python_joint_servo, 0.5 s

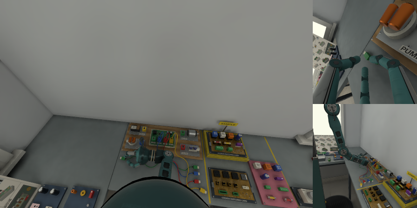R joints 13 6 60 94 -98 66, 398 162 44, 12 83 -54, -7 -54 -84, 27, tips 0 -22 152, 19 11 152, -19 11 153. Torso joints 751. Base. Camera 109 -2 845, 67 -2 -74, -2 -100 0
arm.servo_j([0.235, 0.102, 1.045, 1.643, -1.711, 1.148])
arm.gripper.move(0.027)
arm.move_thumb(0.000, -0.022, 0.152)
arm.move_index(0.019, 0.011, 0.152)
arm.move_middle(-0.019, 0.011, 0.153)
torso.move(0.751)
base.move(0.000, 0.000, 0.000)

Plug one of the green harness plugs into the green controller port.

arm.servo_j([0.113, 0.142, 0.897, 1.698, -1.597, 1.037])
arm.gripper.move(0.028)
arm.move_index(0.019, 0.012, 0.152)
